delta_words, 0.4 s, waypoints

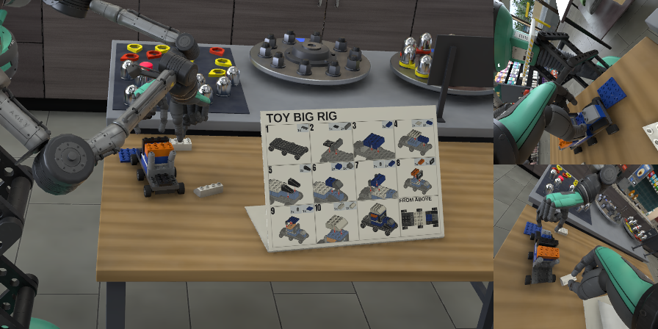R -79 799 1678, 0 100 -1, 23 1 97, 0, tips 15 35 123, 16 57 125, 6 43 74, -10 40 65, -22 39 59. L -167 869 1846, 13 91 -39, 95 0 32, 27, tips 14 -18 125, 15 -76 126, 6 -44 74, -10 -40 66, -22 -39 59. Base. Camera 969, 4 46 89, 100 -8 0

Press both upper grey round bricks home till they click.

R left 1 down 14 away 2 ccw 2 open 4t500497501i499504501m500500500r500500500l500500499 L right 0 tipaway 0t500500500i500500500m500500500r500500500l500500500 B500500500
